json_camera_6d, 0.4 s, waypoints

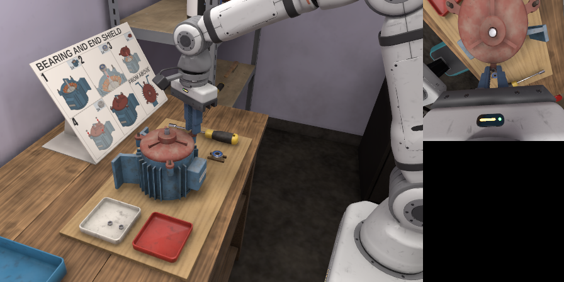R -45 -35 820, -4 82 57, -70 -43 57, 14. Camera 602, 5 -82 -57
{"arm": {"position": [-0.045, -0.035, 0.820], "rotation": [-0.712, 0.379, -0.592, -0.701, -0.435, 0.565], "gripper": 0.014}}

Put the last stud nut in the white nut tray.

{"arm": {"position": [-0.045, -0.035, 0.820], "rotation": [-0.985, -0.132, 0.113, 0.169, -0.561, 0.810], "gripper": 0.014}}
